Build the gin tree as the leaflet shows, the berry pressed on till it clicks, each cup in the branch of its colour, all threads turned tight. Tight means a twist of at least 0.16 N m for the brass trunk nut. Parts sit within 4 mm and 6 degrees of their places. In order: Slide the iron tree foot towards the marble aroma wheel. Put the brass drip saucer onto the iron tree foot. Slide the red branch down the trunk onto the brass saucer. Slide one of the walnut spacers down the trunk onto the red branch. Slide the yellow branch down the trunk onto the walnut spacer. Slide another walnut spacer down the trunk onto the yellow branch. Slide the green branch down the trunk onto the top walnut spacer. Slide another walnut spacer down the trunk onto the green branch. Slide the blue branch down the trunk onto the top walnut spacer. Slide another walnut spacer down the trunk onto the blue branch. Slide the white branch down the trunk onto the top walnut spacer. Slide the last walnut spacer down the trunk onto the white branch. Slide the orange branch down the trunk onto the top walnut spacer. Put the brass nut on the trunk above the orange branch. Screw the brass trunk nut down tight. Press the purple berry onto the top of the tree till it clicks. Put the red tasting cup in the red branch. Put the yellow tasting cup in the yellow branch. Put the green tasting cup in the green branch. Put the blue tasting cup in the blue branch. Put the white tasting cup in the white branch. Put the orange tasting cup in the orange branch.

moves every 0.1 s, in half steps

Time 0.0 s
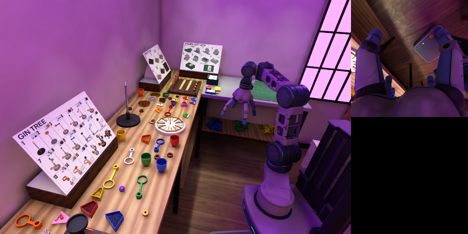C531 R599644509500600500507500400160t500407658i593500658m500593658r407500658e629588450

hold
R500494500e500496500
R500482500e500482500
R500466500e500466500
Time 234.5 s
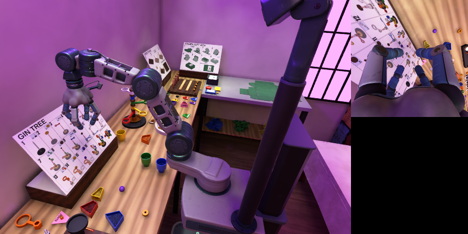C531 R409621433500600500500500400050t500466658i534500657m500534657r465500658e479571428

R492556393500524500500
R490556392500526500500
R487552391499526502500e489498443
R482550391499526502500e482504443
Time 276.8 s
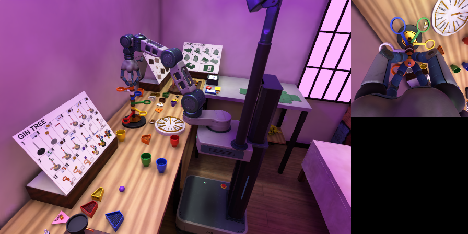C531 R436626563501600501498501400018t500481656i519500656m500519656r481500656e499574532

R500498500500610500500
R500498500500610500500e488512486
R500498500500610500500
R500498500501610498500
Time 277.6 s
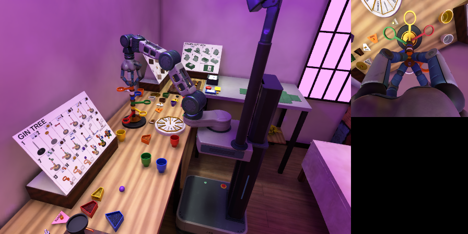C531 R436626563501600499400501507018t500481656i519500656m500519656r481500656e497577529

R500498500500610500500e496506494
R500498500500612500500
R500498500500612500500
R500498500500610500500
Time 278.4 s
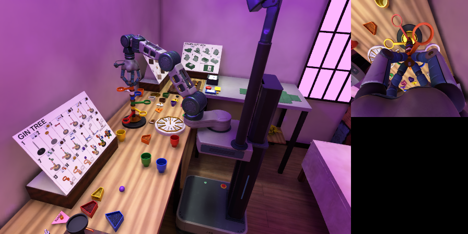C531 R436626563500600500512500599018t500481656i519500656m500519656r481500656e497578528

R500498500499610502500
R500498500499610502500
R500498500500610500500e499504497
R500498500500610500500
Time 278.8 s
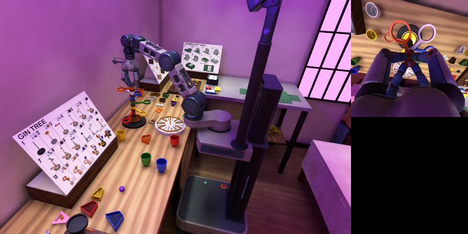C531 R436626563499600500580501560018t500481656i519500656m500519656r481500656e497578527

R500498500500612500500
R500498500500608500500e496510498
R500498500500574500500
R500498500500532500500
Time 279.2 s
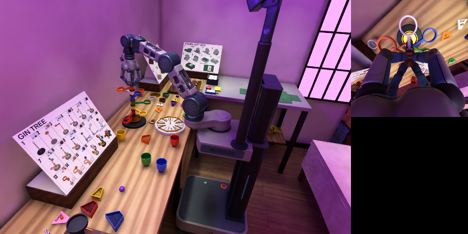C531 R436626563499600501600501492018t500481656i519500656m500519656r481500656e496579527

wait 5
R500496500
hold
hold
Rt500512494i481500489m500480489r519500489
Rt500502499i497500498m500497498r503500498
Rt500498500i502500500m500502500r498500500
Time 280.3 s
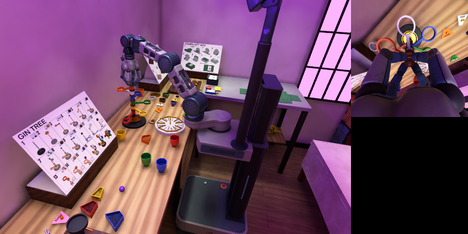C531 R436626563500600500599500489020t500481656i520500656m500520656r481500656e496580527

Rt500496500i504500500m500504500r496500500
Rt500492500i508500500m500508500r492500500
Rt500489501i511500501m500511501r489500501
Ri509500501m500509501
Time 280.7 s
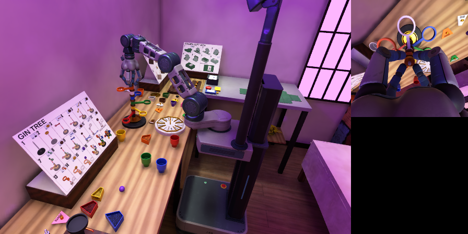C531 R436626563499600501599501490035t500473656i527500656m500527657r473500657e496579527

hold
hold
hold
R502500501500484500500
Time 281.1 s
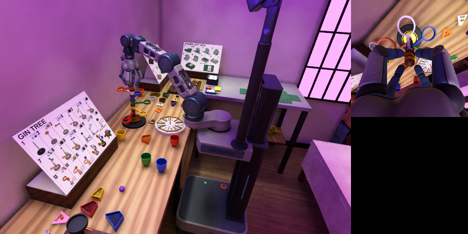C531 R436626563499600500600501491045t500468657i532500657m500532657r468500657e496579527

R502500501500442500500
R500500500500406500500
R500500500500392500500
R500500500500390500500
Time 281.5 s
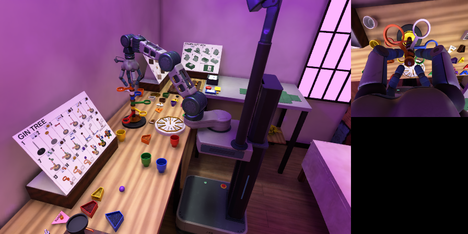C531 R436626563499600500584500554045t500468657i532500657m500532657r468500657e497578528

R500498500500388500500
R499500502500390500500e500502500
R499500502500390500500
R500500500500390500500
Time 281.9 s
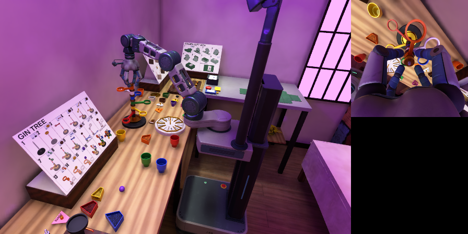C531 R436626563499600500518500598045t500468657i532500657m500532657r468500657e497578528

R500500500500388500500
R502500501500390500500
R501498498500390500500e494506500
R500498500498390499500
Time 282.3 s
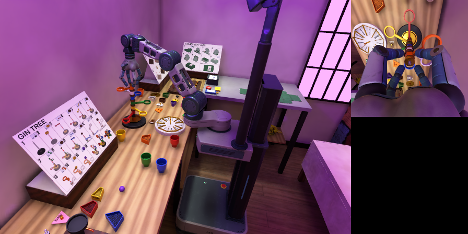C531 R436625563499600499441500581045t500468657i532500657m500532657r468500657e497577528

R500500500500390500500
R501502503500390500500
R500500500500388500500
R498500499501388498500
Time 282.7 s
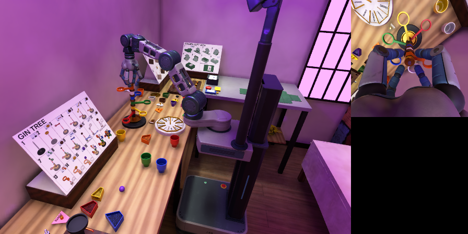C531 R436626563500600499401500512045t500468657i532500657m500532657r468500657e497577529

R500500500500390500500
R502498501500390500500
R501498498500390500500e503496503
R500500500500390500500
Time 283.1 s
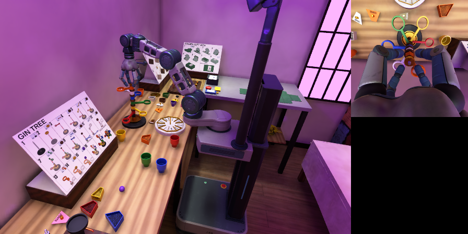C531 R436626563501600500423501436045t500468657i532500657m500532657r468500657e498576530

R500500500500390500500
R502500501500390500500
R500500500500390500500e506494507
R500500500500390500500
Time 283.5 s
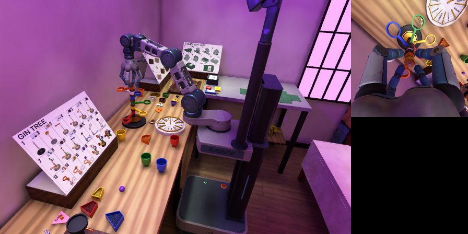C531 R436626563501600501494501400045t500468657i532500657m500532657r468500657e499575532

R498498499500390500500
R501498503500408500500
R502502501500450500500
R501502498
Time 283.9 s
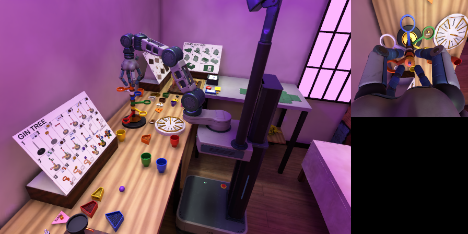C531 R436625563501600502546501411045t500468657i532500657m500532657r468500657e500573535

hold
hold
hold
hold
hold
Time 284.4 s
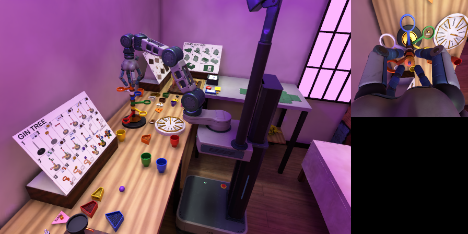C531 R436626563501600501545501411045t500468657i532500657m500532657r468500657e501573535

R501502498
hold
hold
hold
Rt500503500i497500500m500497500r503500500
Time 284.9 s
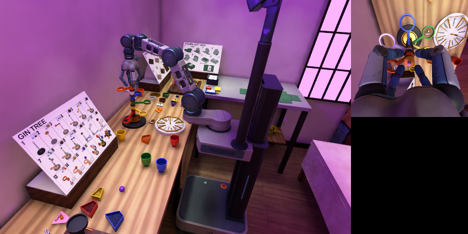C531 R436626563501600501545501411045t500468657i532500657m500532657r468500657e501573535

Rt500511500i489500500m500488500r512500500
Rt500511500i489500500
Rt500511500i488500500m500488500r512500500
Rt500504498i493500497m500493497r507500497
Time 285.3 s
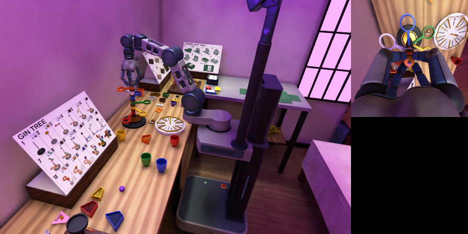C531 R436626563501600501545501411024t500478658i522500657m500522658r478500658e501573535

Rt500511494i483500491m500483491r518500490
R500500500500502500500t500518489i473500483m500473483r528500482
R500498500499536502500t500514493i479500488m500479488r522500487
R500496500499580502500t500513493e492506482
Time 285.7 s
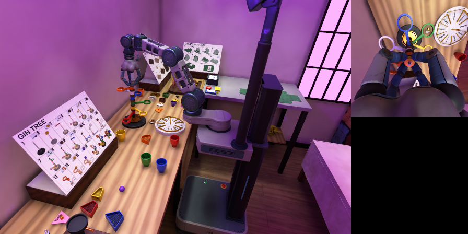C531 R436626563500600501528501404020t500480656i520500656m500519656r481500656e501573534

R500496500500604500500t500514493i478500487m500478487r523500487
R500496500500610500500t500516491i475500485m500475484r526500484
R500496500500610500500t500518490i472500482m500472482r529500482
R500496500500610500500t500519489i471500481m500470481r530500480
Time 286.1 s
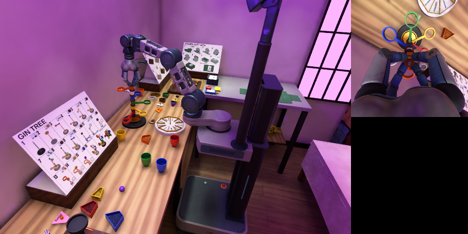C531 R436626563501600500450500413020t500480656i519500656m500519656r481500656e499575531

R500496500501610498500m500471481e489512491
R502496501500610500500
R502496501500610500500
R502496501500610500500
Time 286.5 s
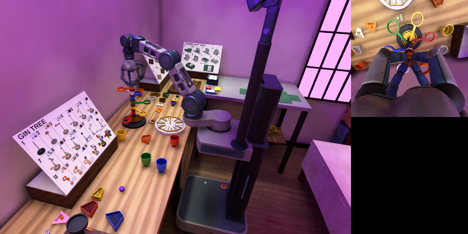C531 R436626563501600499403500476019t500481655i519500656m500519656r481500656e497577529

R500496500500610500500
R501496498500610500500e495508496
R501496498500610500500
R501496498500612500500
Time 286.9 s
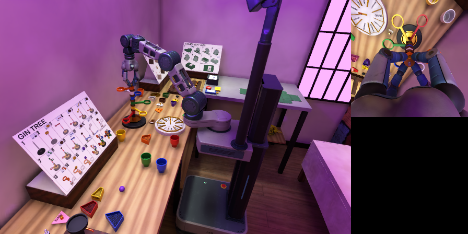C531 R436626563500600499416500554019t500481655i519500656m500519656r481500656e497578528

R501496498500610500500
R501496498500610500500
R501496498500610500500
R501496498500610500500e497504497
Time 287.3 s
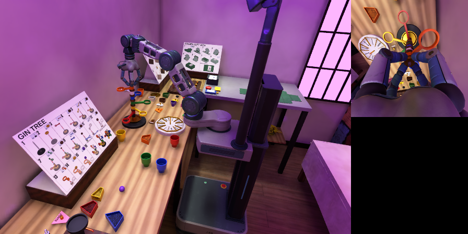C531 R436626563499600499482500598019t500481655i519500656m500519656r481500656e497577528

R500496500500612500500
R501496498500612500500
R500496500500610500500
R500496500500610500500
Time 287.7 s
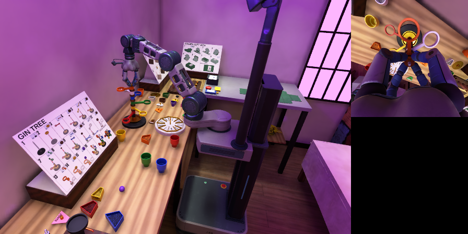C531 R436626563500600500559500581019t500481655i519500656m500519656r481500656e497578528

R501496498499610502500
R501496498501612503500e496506494
R501496498500612500500
R500496500500608500500
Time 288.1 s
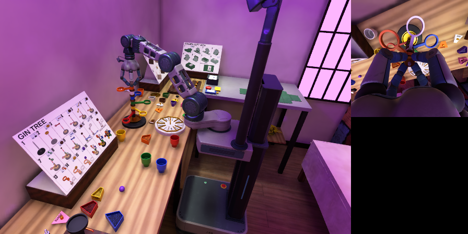C531 R436626563499600500599501513019t500481655i519500656m500519656r481500656e497579527

R500496500500574500500
R500496500500532500500
Rt500517491i472500482m500472482r528500482
hold
Rt500518490i471500481m500470480r530500480
Rt500511495i481500490m500481490r519500490
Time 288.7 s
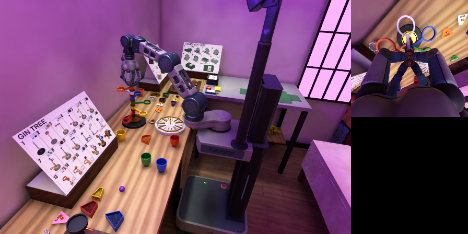C531 R436626563500600501599500489019t500481655i519500656m500519656r481500656e496579527

Rt500502499i497500498m500497498r503500498
Rt500498500i502500500m500502500r498500500
Rt500496500i504500500m500504500r496500500
Rt500492500i508500500m500508500r491500500
Rt500489501i510500500m500511500r489500500
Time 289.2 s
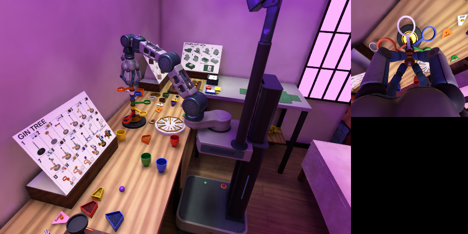C531 R436626563499600501599501489029t500476656i524500656m500524656r476500656e496579527

Rt500492501i508500501m500509501r491500501
Rt500496501i505500501m500505501
R500502500500482500500t500499501
R500500500500442500500t500499501
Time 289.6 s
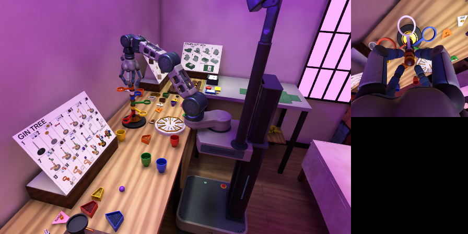C531 R436626563499600501600501494045t500468657i531500657m500532657r468500657e496579527

R500500500500406500500
R502500501500392500500
R500500500500390500500
R500498500500390500500
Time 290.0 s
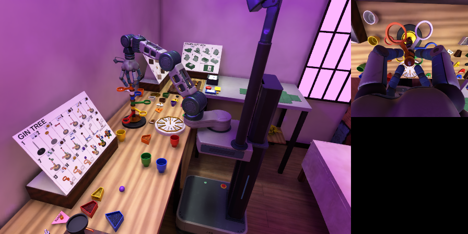C531 R436626563499600500578500563046t500467658i532500657m500532657r468500657e497577528

R500498500500388500500e499502497
R502500501500390500500
R501500498500390500500
R500500500500390500500
